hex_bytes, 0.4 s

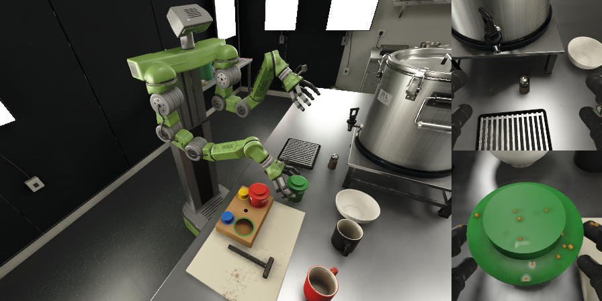R 245 688 610, 68 63 -38, -49 0 -87, 101, tips 18 -59 146, 18 59 147, -18 59 147, -18 -59 146. L 354 412 877, 63 61 -48, -60 -1 -80, 110, tips 18 63 147, 18 -63 147, -18 -63 147, -18 63 147. Base. Camera 751, -5 60 79, 100 8 0

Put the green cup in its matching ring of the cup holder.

80080080080080080065C8008A080080074580080073D8008008D78008008008008008008001FF800800800800800800800800800800800800800800800
